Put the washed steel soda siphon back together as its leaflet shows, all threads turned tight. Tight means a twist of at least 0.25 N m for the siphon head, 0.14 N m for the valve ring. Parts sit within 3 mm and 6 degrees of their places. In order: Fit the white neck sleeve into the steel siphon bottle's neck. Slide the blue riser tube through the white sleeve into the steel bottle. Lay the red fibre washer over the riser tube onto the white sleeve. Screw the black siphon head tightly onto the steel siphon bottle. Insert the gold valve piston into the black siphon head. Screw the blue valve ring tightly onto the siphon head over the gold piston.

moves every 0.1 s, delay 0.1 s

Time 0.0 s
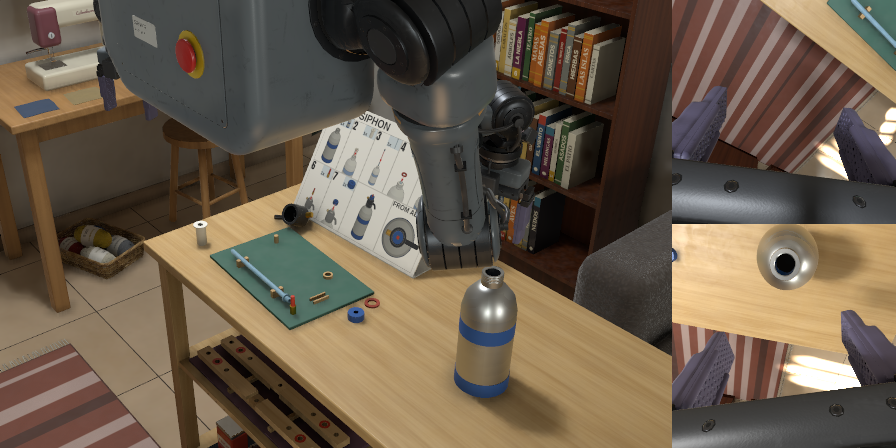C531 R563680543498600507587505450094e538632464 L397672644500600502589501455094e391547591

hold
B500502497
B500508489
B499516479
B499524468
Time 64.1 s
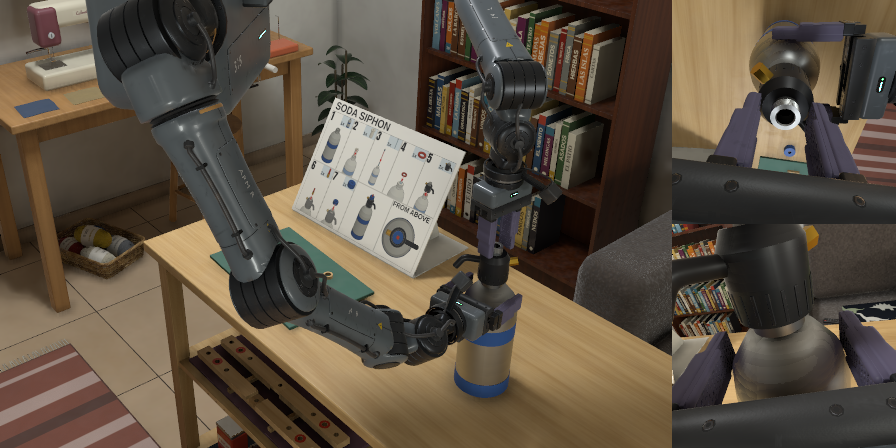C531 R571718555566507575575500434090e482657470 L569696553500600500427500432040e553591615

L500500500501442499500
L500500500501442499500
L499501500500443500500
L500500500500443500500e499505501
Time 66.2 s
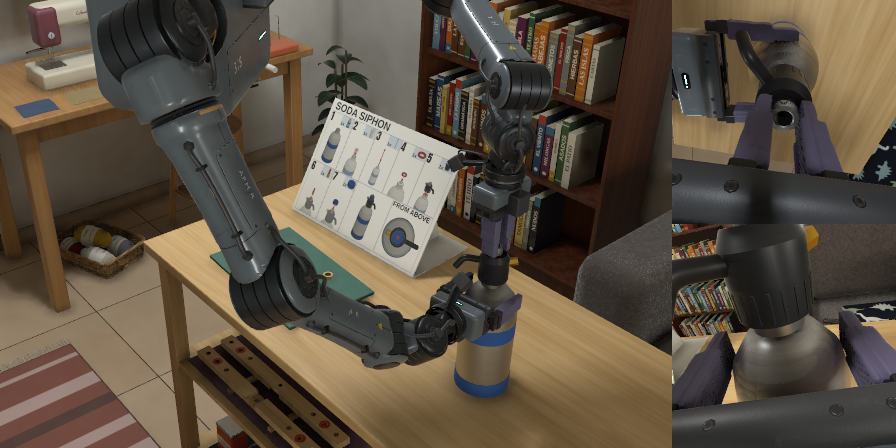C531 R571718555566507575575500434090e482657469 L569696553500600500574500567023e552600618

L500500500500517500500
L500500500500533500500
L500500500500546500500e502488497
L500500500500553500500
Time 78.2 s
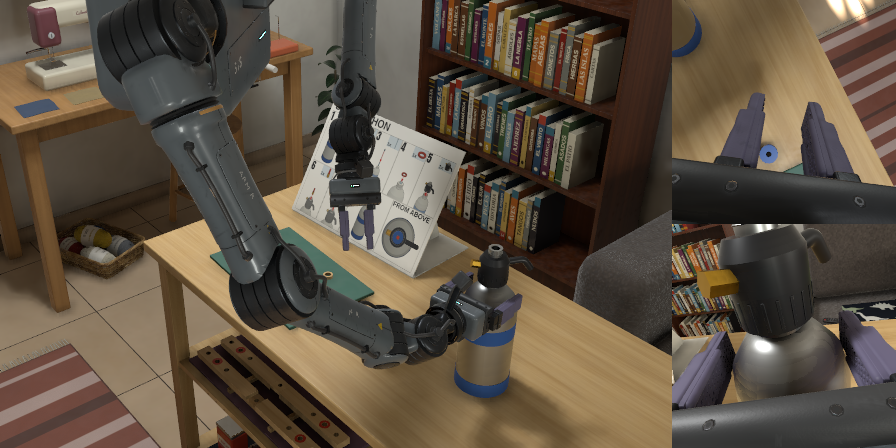C531 R571718555566507574575501433090e482657469 L507719586510581442401503486034e509611682

L459534529492482499500
L458534528493484498500
L458534528493485498500
L460531526493486498500
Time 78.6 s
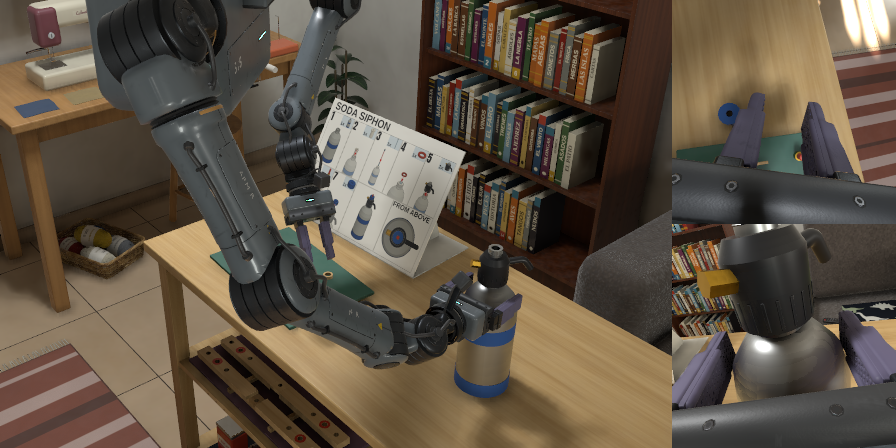C531 R571718555566507574575501433090e482657469 L489734600527574439408501461034e498625682

L463528523495489498500e462531493
L471521518497494498500e466521496
L478514513499497499500
L490507506500499500500
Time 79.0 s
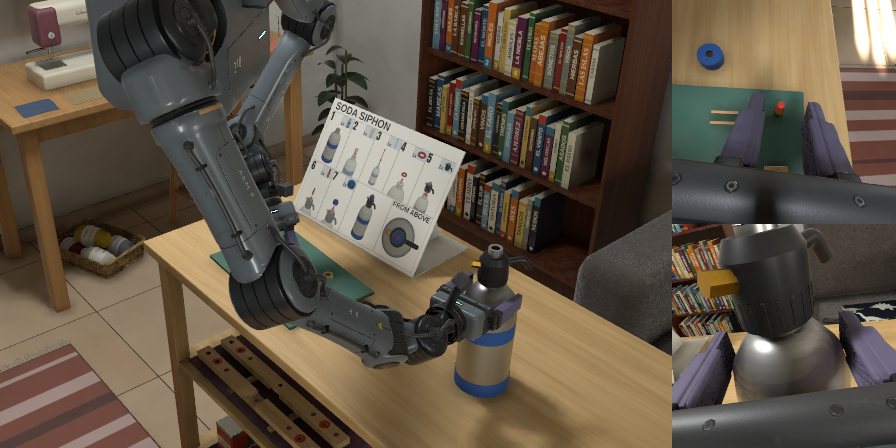C531 R571718555566507574575500433090e482657469 L476742608535571438413500451034e486633680

L496502501
hold
hold
L505510495
L510519489
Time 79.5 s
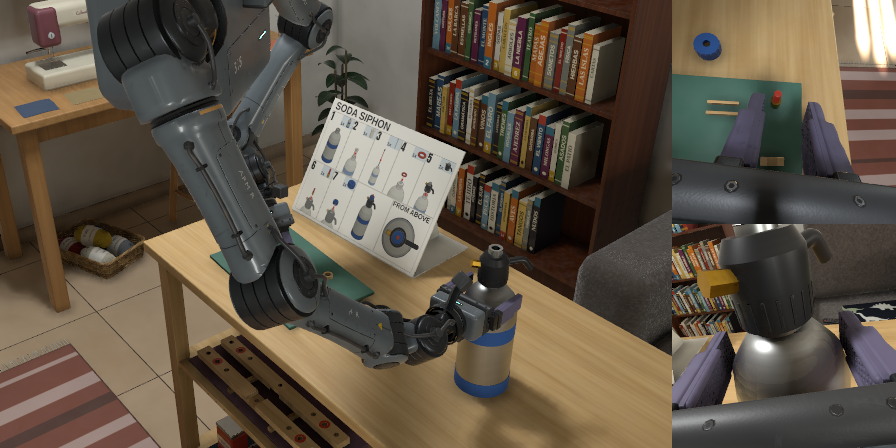C531 R571718555566507574575500433090e482657469 L475744609535571439413500451034e485636678

L512524484
L512524484
L509520486
L507515489
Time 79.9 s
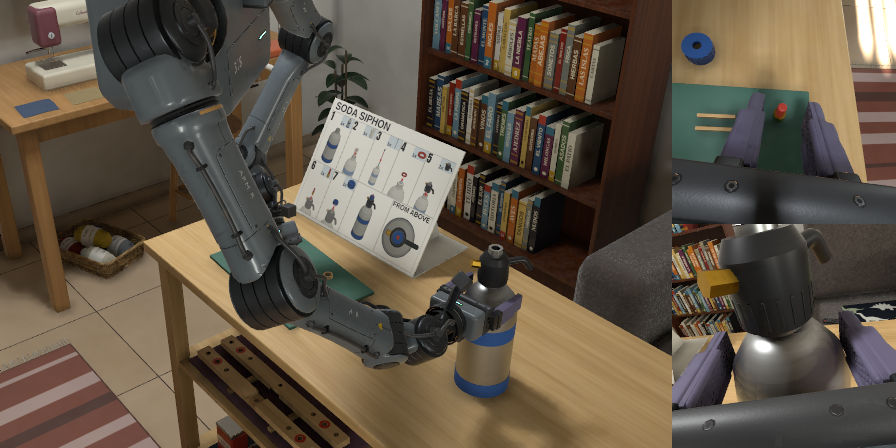C531 R571718555566507575575500433090e482657469 L480754602535571438413500451034e485643672

L503508494
hold
hold
L500500500500500500466
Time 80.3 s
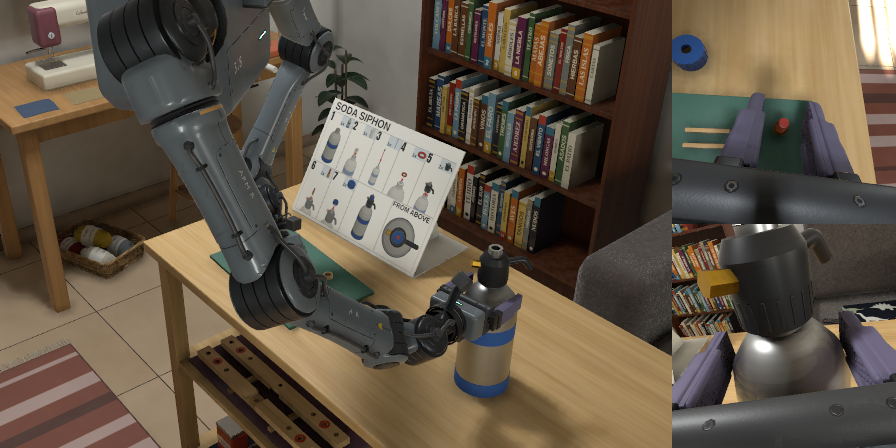C531 R571718555566507575575500433090e482657469 L481757600535571439413500451034e485645670

hold
hold
hold
hold
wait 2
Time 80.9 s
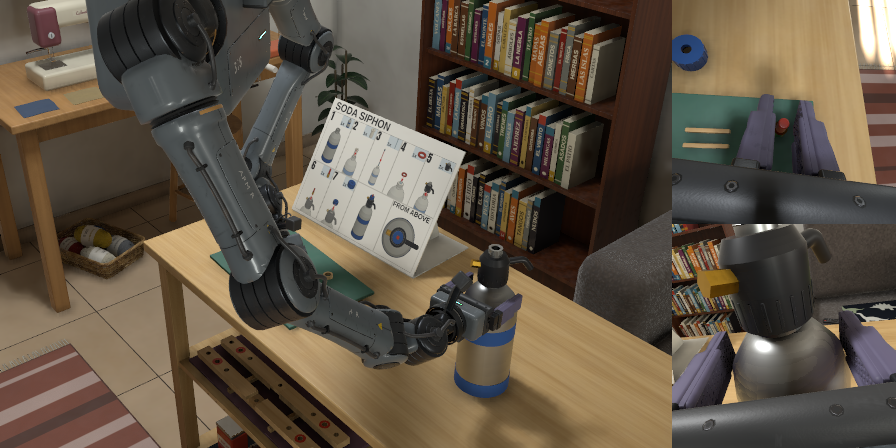C531 R571718555566507575575500433090e482657469 L481757600535571439413500451013e485645670

hold
hold
hold
L501489499
L504477498
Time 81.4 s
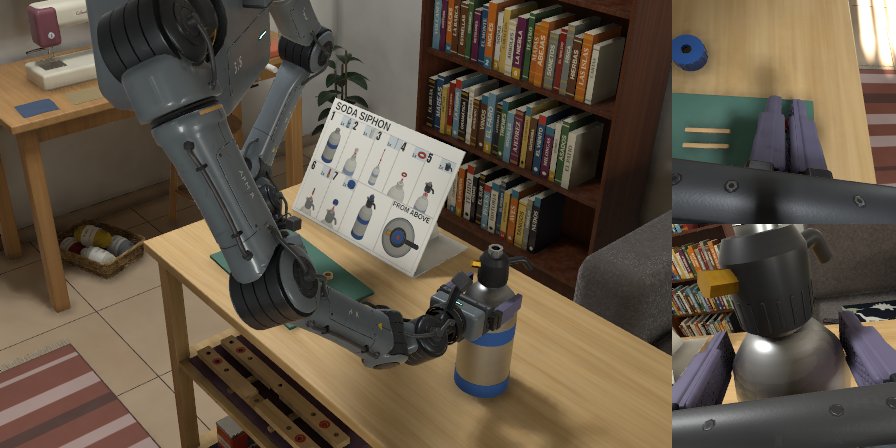C531 R571718555566507575575500433090e482657469 L481757600535571439413500451008e485645670

L516468496501499501500
L528463492502498501500
L539462487502497502500
L545463484502496502500e522473512
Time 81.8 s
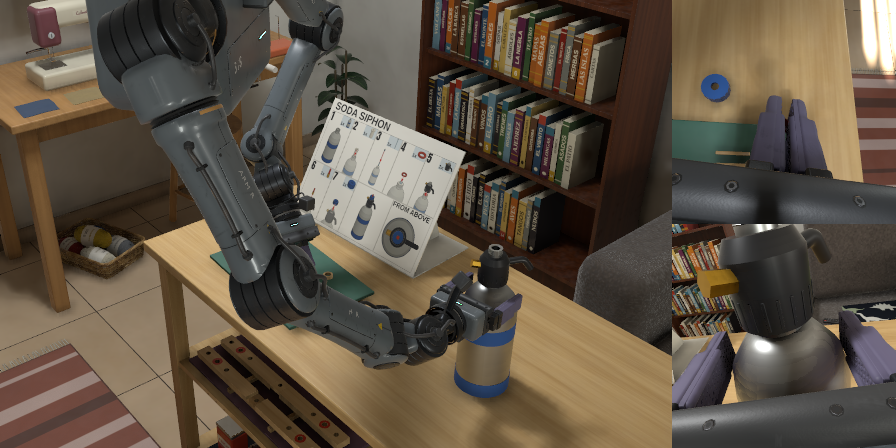C531 R571718555566507575575500434090e482657469 L492740596536573442415500448008e492632679

L548464481501496501500
L548465480501497501500
L547464479500497501500
L547463478500497500500
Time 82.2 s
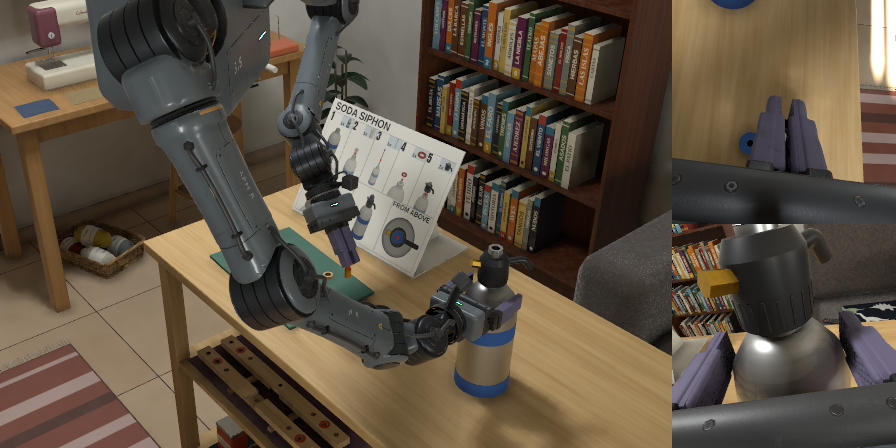C531 R571718555566507575575500434090e482657469 L514724588537575445418499443008e500622682

L546463478500497500500
L545462477499496500500
L544461477499496499500
L543460477499497499500e520487494
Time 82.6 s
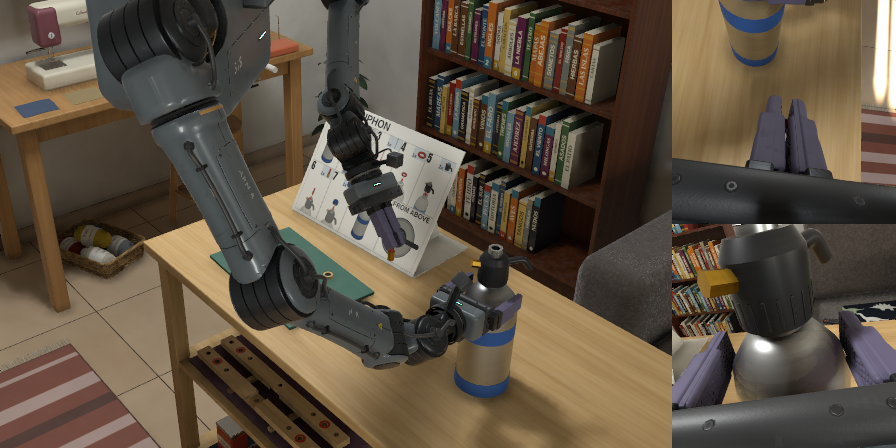C531 R571718555566507575575500434090e482657469 L531709579540574447421499439008e505617682

L543459476499497499500e523487492
L542458476498497498500e522488491
L537462478498498498500
L532467482499498499500
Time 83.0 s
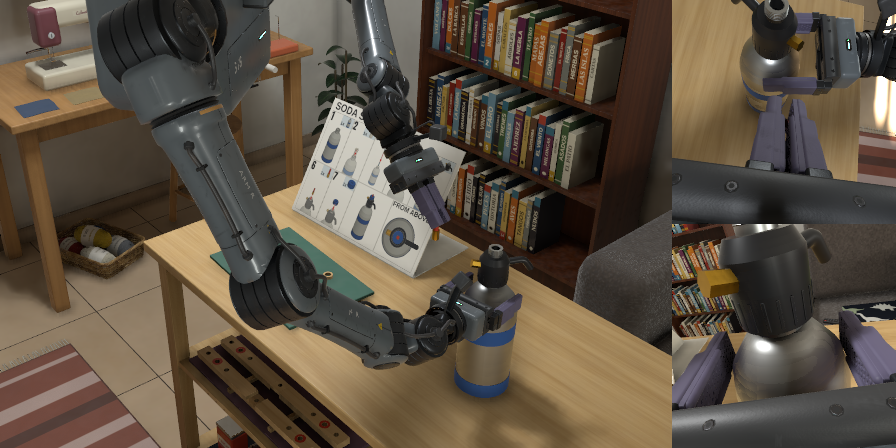C531 R571718555566507575575500434090e482657469 L550691569545572447423500436008e514612679

L525475487
L517482491500499499500
L509491495
hold
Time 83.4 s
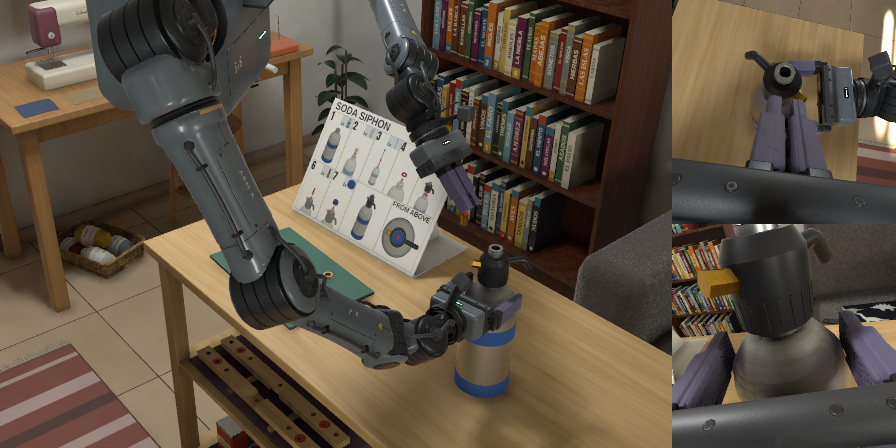C531 R571718555566507575575500434090e482657470 L560681564547571447425501434008e521609675

hold
hold
hold
L507500492
L515500482
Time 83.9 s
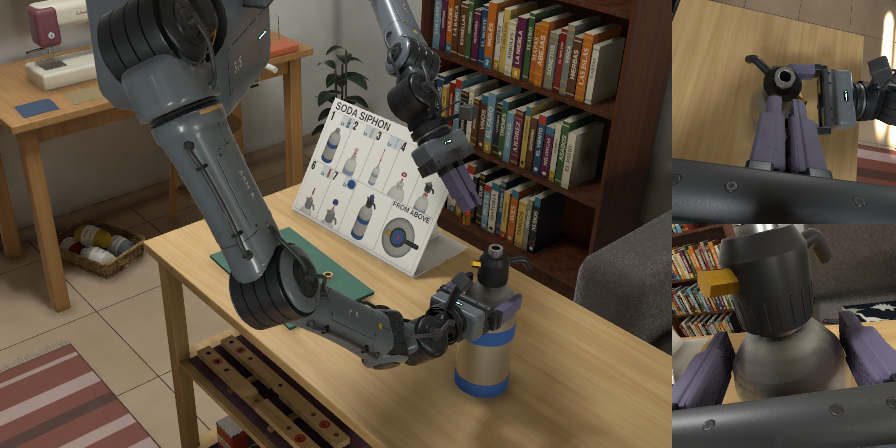C531 R571718555566507575575500434090e482657470 L561681562547571447425501434008e522609674

L522500474
L524501472
L519506479
L510511488
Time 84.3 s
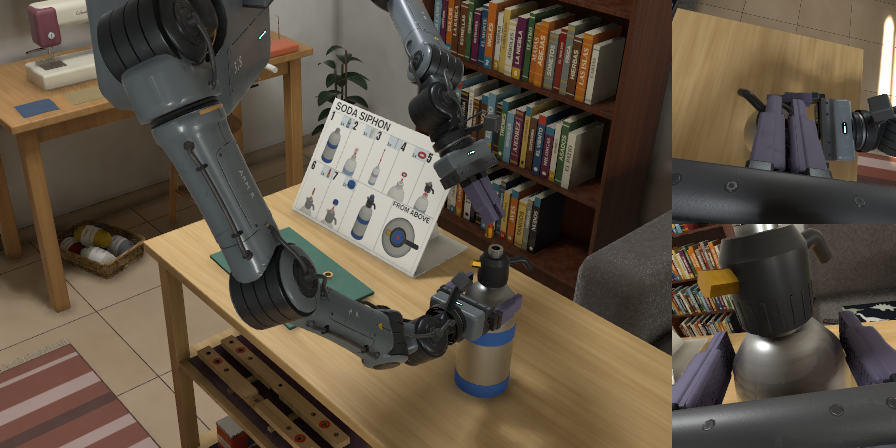C531 R571718555566507575575500434090e482657470 L570683551547571447425501434008e530612663

L503514495
L501514499
L500515501
L500515500
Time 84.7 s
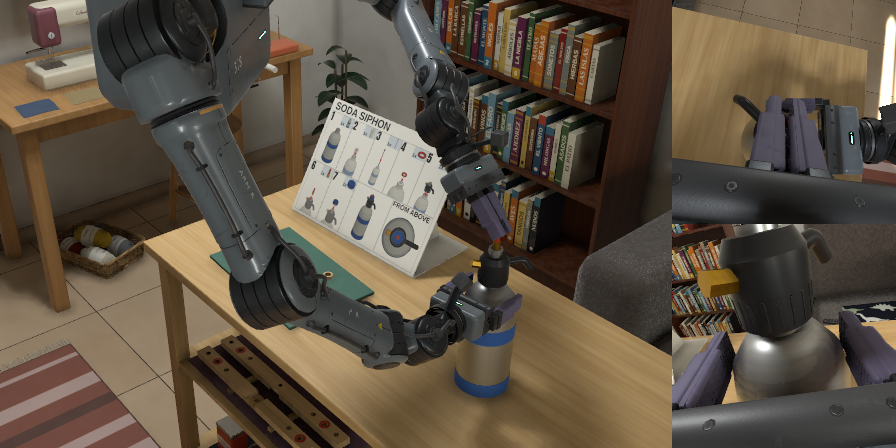C531 R571718555566507575575500434090e482657470 L571688550547571447425501434008e531615661

L500510500
hold
hold
hold
L500500500500500500521
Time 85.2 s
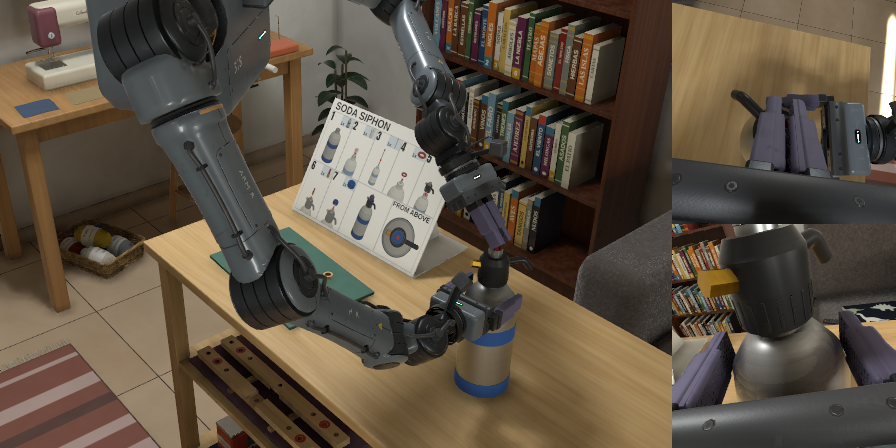C531 R571718555566507575575500434090e482657470 L571691550547571447425501434008e530617661

hold
hold
hold
hold
hold
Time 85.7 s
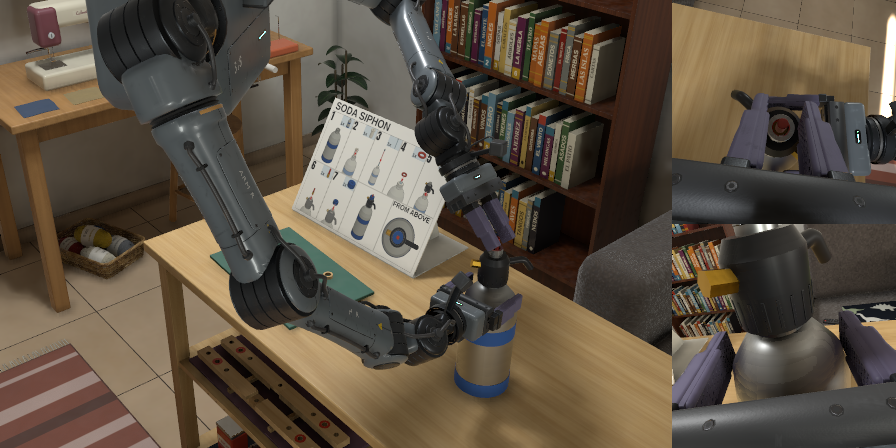C531 R571718555566507575575500434090e482657470 L571691550547571447425501434029e530617661

L499499501
L497490503e501492504
L495481506500500501500
L491481512500500505500
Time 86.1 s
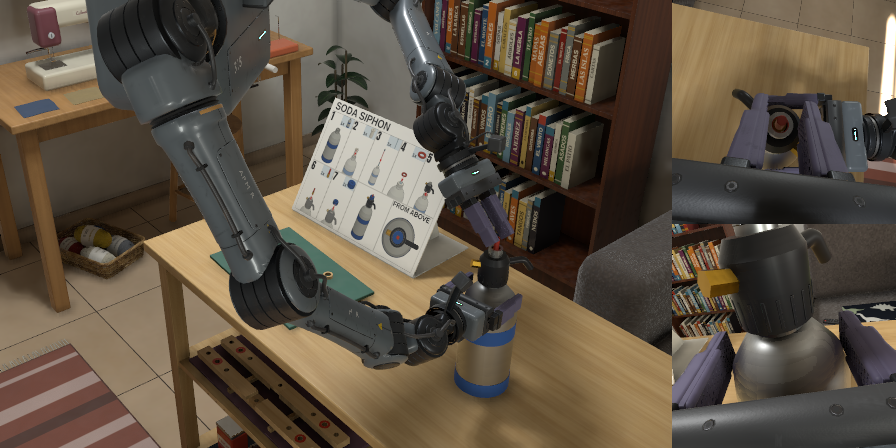C531 R571718555566507575575500434090e482657470 L570688551547571447425501434029e530616662

L486489520501500510526
L479502529502500513500
L472517536504499515500
L468530538505498516500
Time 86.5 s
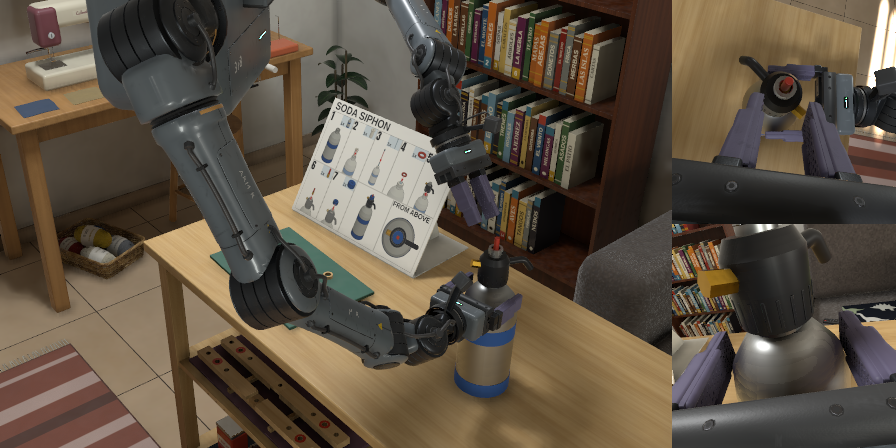C531 R571718555566507575575500434090e482657469 L561688564533580450426489433050e526609671

L467537536506498515500
L465543533508497513500
L465544530509497512500
L465546527510497510500e498511497
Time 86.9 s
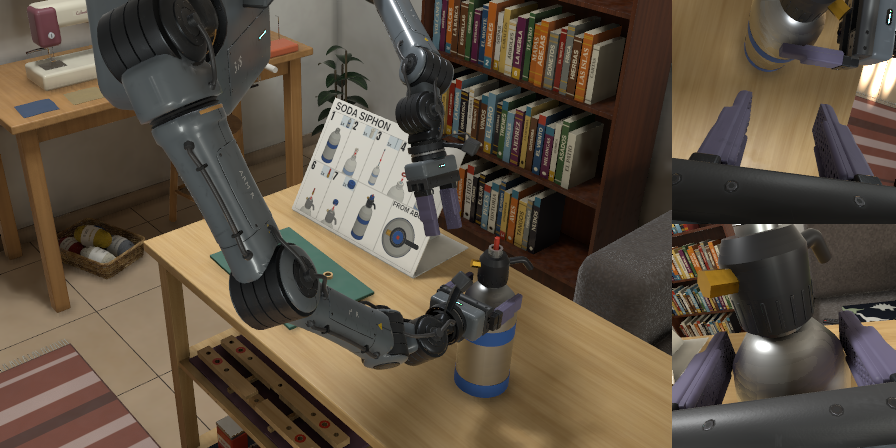C531 R571718555566507575575500434090e482657470 L546705579517590460432482429055e521611674

L465547526511497509500e501513493
L464547523512496508500
L463547522513496507500
L463547520513497506500
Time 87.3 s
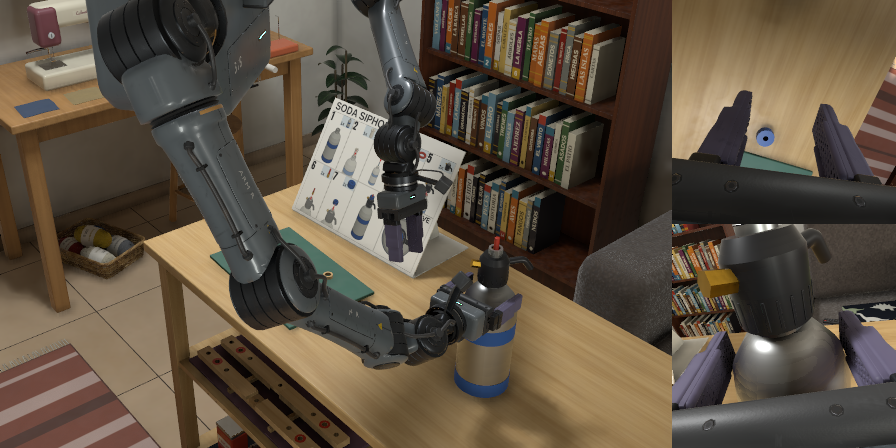C531 R571718555566507575575500434090e482657469 L530726589508597478438487422055e521619670

L464546520513497505500
L466541519512497504500
L470535517511497503500
L478526513508498502500
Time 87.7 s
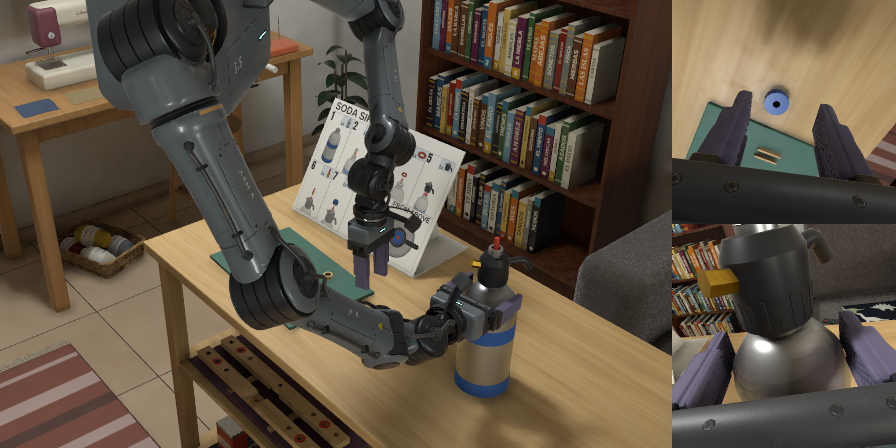C531 R571718555566507575575500434090e482657469 L516745597502600496443498418055e520630663

L485517510505499502500
L492508507
hold
hold
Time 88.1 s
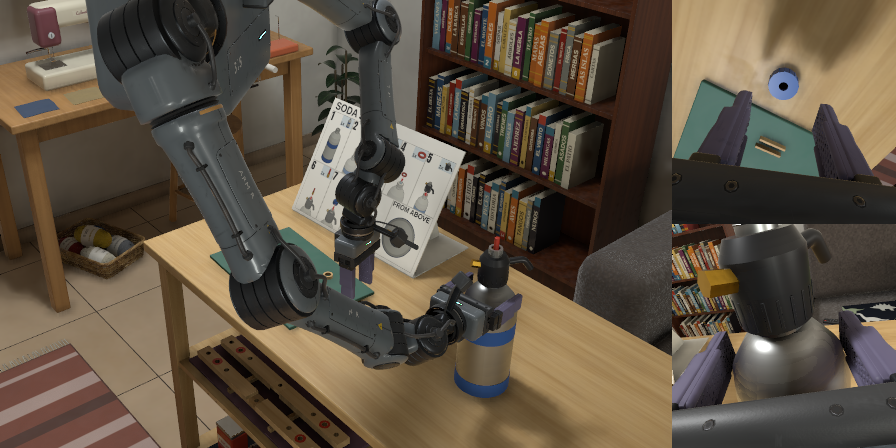C531 R571718555566507575575500434090e482657469 L511749600500600500443500418055e519632661

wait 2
L500512500
L500524500
L499530500
L500531500
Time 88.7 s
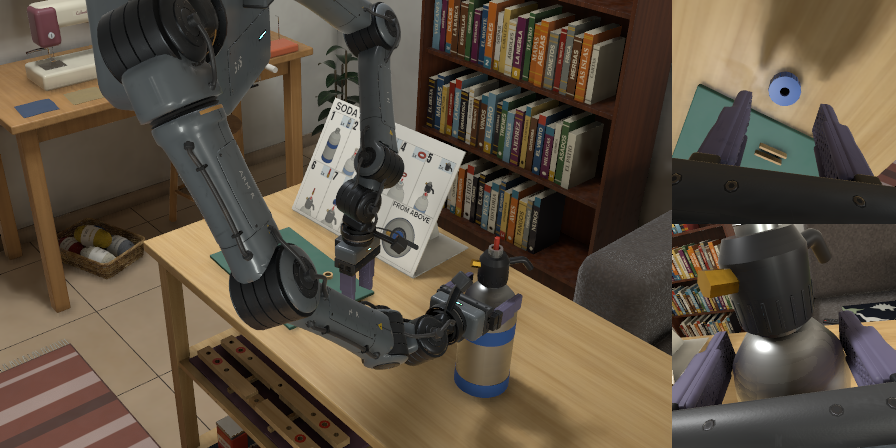C531 R571718555566507575575500434090e482657469 L511755600500600501443500418055e518635659

L499527500e499512486
L499520500
L501510500
hold
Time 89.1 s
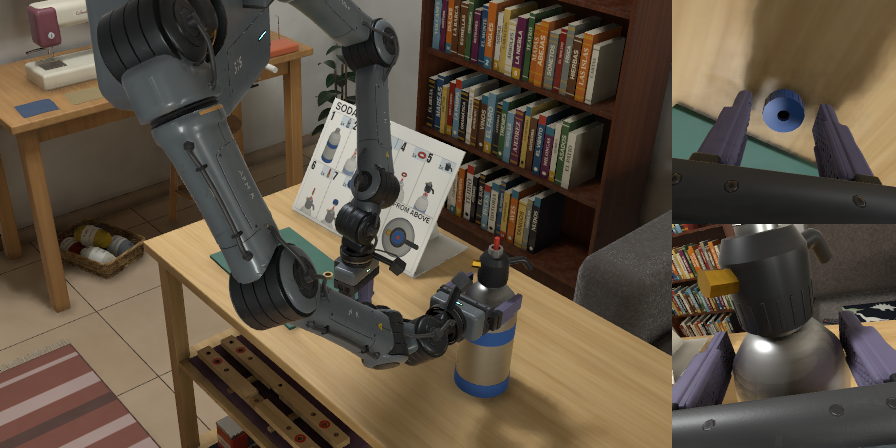C531 R571718555566507575575500434090e482657469 L511767600500600500443500418055e517641653

hold
L500500500500500500474
hold
L500501500
hold
L499500500
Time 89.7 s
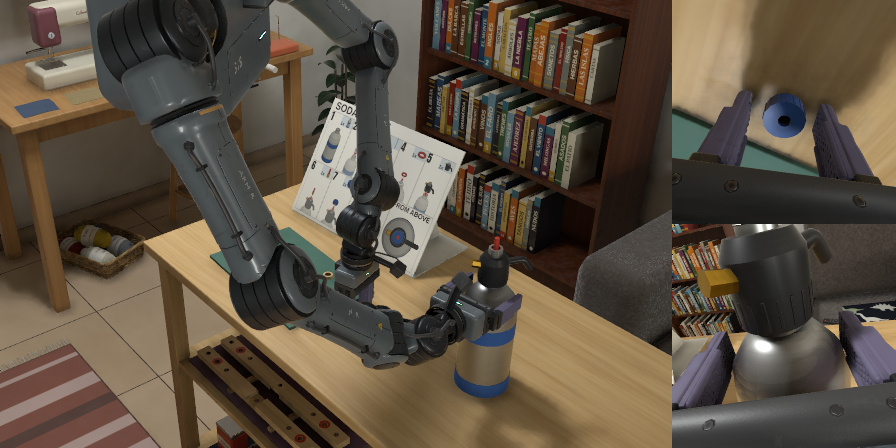C531 R571718555566507575575500434090e482657469 L512767600500600500443500418055e517641653

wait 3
L500500500500500500494
hold
hold
L499489502
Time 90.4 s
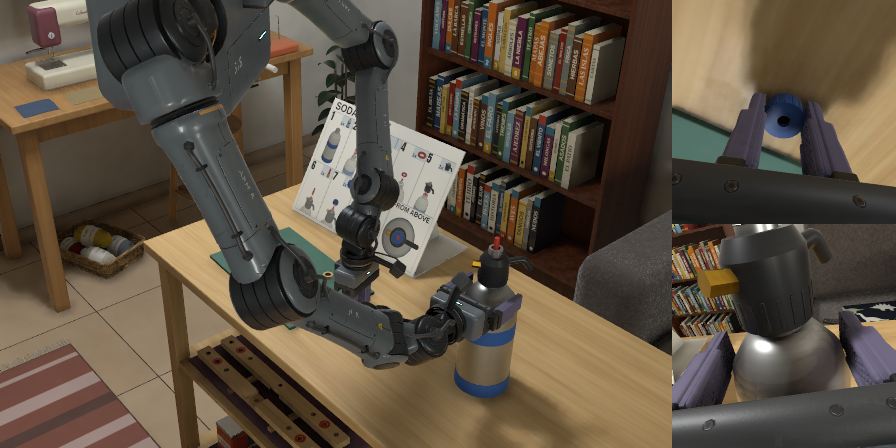C531 R571718555566507575575500434090e482657469 L511767600500600500443500418033e517641653

L498477506
L497467518
L494460529
L491455538499498501500
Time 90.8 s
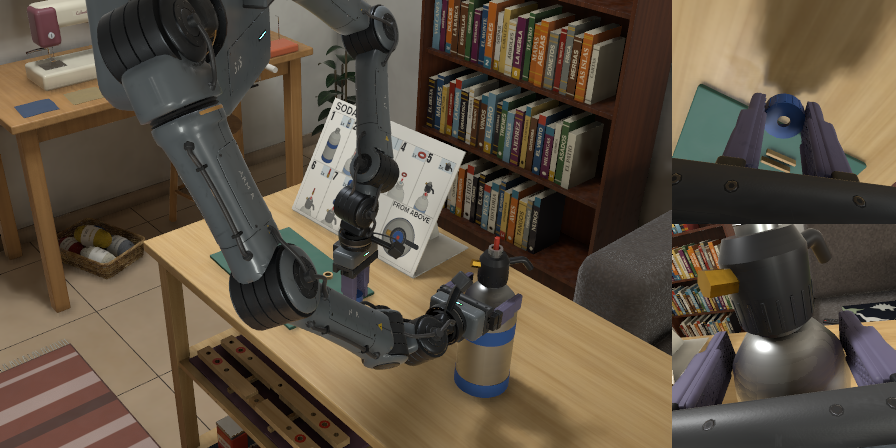C531 R571718555566507575575500434090e482657469 L510753608500600500443500418033e517631664

L491453543498494501500
L491452543497488503500
L492452541496482505500
L495451538495476506500
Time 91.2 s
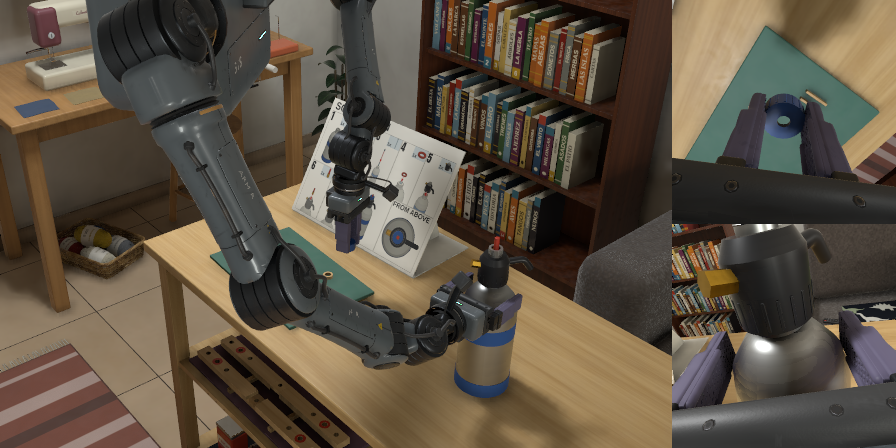C531 R571718555566507575575500434090e482657469 L506735624497600497455496411033e509616681

L497451536495472507500
L500452530495469509500
L503453524496466511500
L508455515498462512500
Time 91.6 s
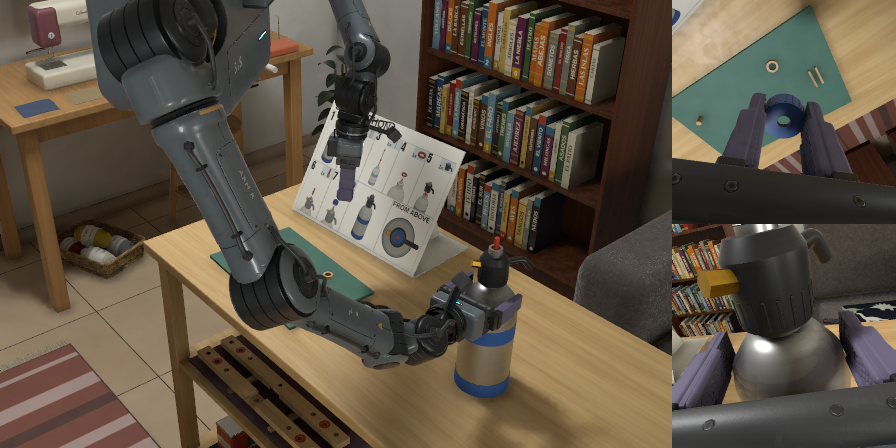C531 R571718555566507575575500434090e482657469 L506713638490599486498486401033e491594694

L513458506500459513500
L518463494502458514500
L522468485504458514500
L526475475506459512500
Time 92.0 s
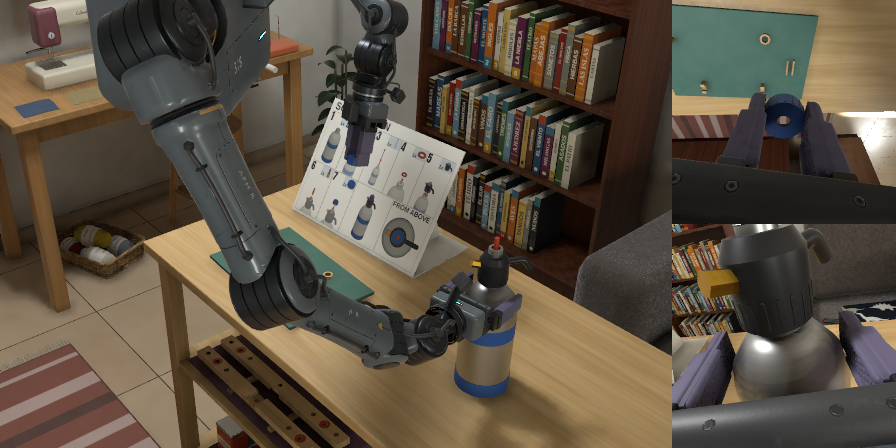C531 R571718555566507575575500434090e482657469 L513694638482596478564495423033e484585697

L529480467507460511500
L531485460508463510500
L532489457509465509500e549518481
L532492453509466507500e553517474
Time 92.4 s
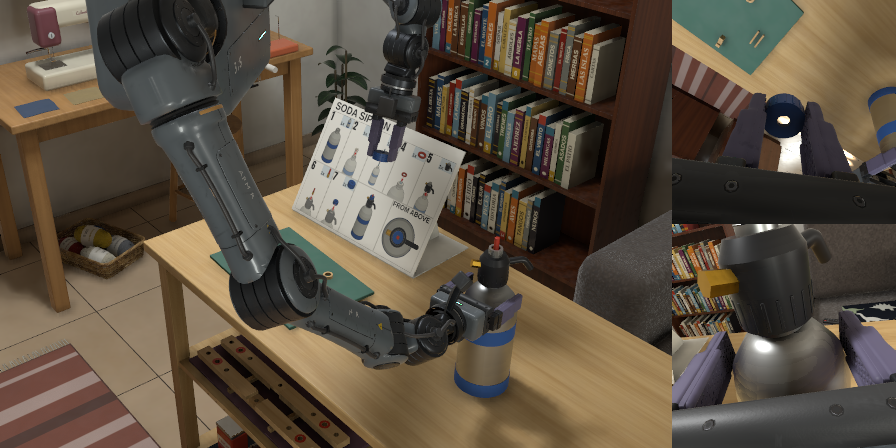C531 R571718555566507575575500434090e482657469 L525688624480596478593511464033e496591693

L533494452509468505500e553517468
L532498450509470503500e552516463
L533499448509471502500e551513457
L532500447508472501500e551502451
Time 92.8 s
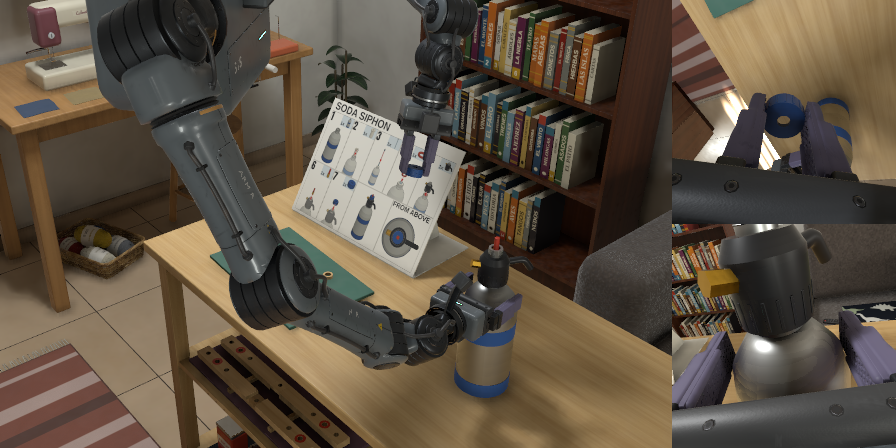C531 R571718555566507575575500434090e482657470 L541686599483597483596520519033e525599675

L532501447508473500500e549491446
L533501448508474499500e544488442
L533501447508474499500e538486438
L533501447507475498500e531490435
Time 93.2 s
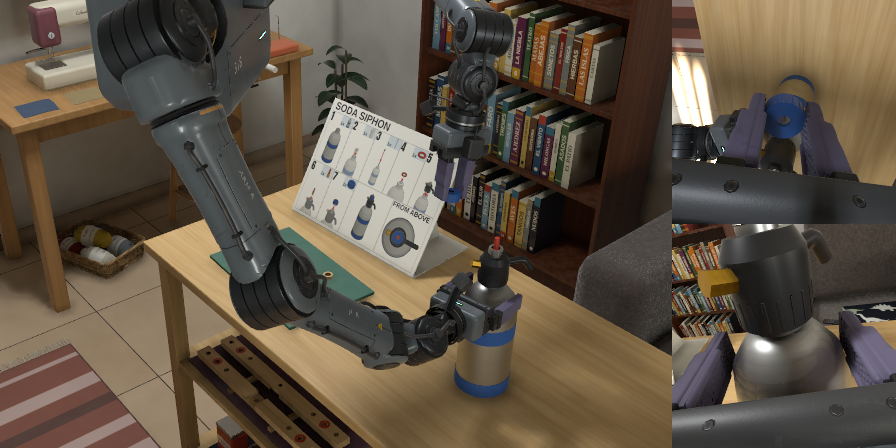C531 R571718555566506575575500434090e482658470 L554686579488599489584516553033e540596656

L533499448507476496500e524490434
L531497452506477495500e517489438
L528495459505479495500e511491445
L521493471504483496500e506490458
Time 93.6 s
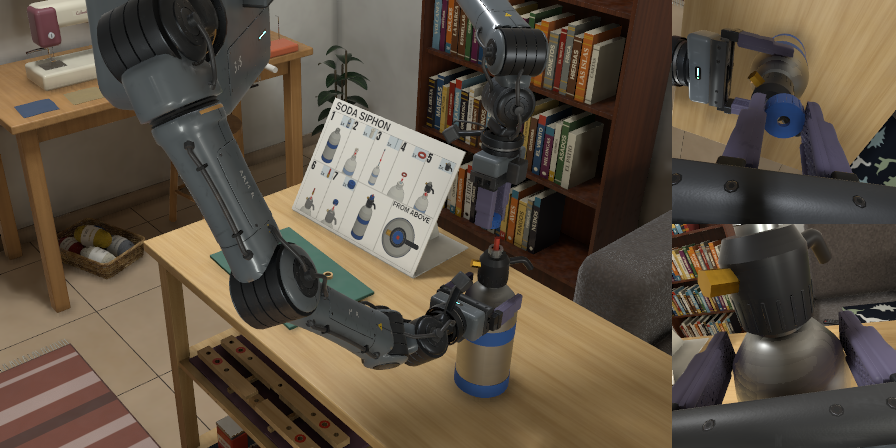C531 R571718555566506575575500434090e482658470 L570685555497600497557504582033e553590622

L514492482503488497500e502487473
L508494492502493498500e501491485
Le500496495
hold
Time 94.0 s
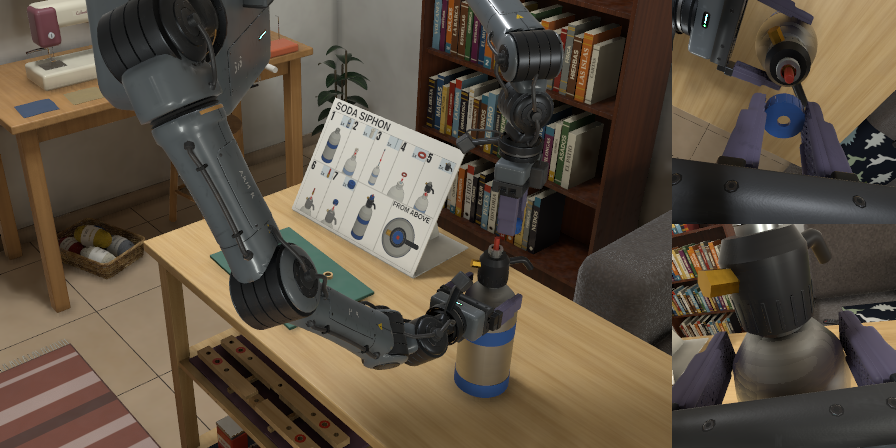C531 R571718555566506575575500434090e482657470 L574683550500600501546499589033e553587614

hold
L493506505
L486512508
L488516507
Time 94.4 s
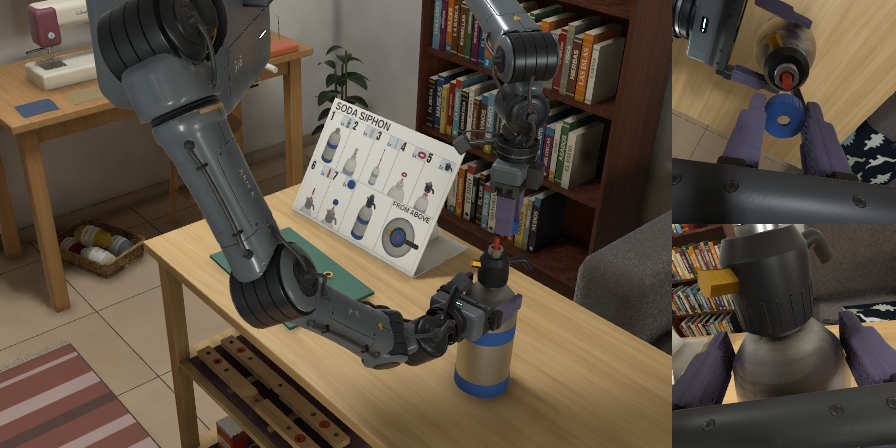C531 R571718555566507575575500434090e482657470 L572684551500600501546499589033e553587615

L494516504
L498515502
L499514500
L499513499
